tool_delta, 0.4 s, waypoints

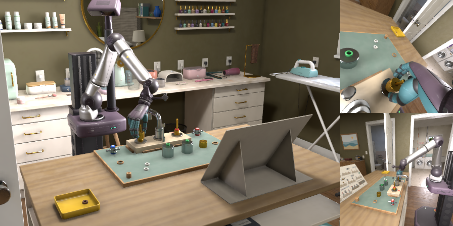R -138 582 1634, 0 100 0, -53 0 -85, 47, tips 15 16 124, 23 77 125, 6 78 125, -10 40 66, -21 39 59. Base. Camera 674, 0 28 96, 100 -1 0

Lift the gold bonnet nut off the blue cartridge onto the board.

R500497502500500626494t500505500i500495500m500495500r500500500l500500500 B500500500
